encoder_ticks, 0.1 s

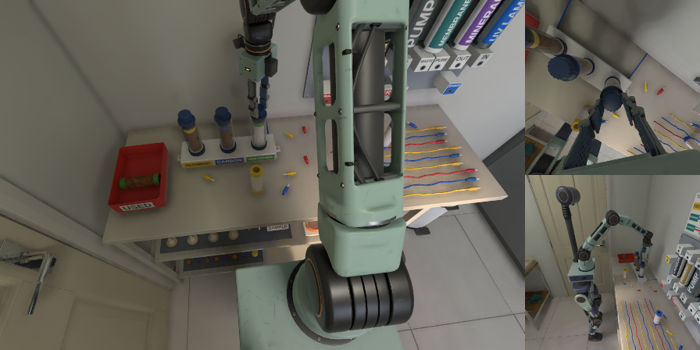R joints 1 37 11 86 -7 58 142, 578 59 224, -1 0 -100, 75 -66 -1, 39. Torso joints 439. Base. Head -8 57. Camera -11 125 742, 54 -7 -84, -13 -99 0
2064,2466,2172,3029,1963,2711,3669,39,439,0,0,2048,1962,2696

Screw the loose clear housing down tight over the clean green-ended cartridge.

2019,2463,2105,3028,2009,2706,3896,28,439,0,0,2048,1962,2696
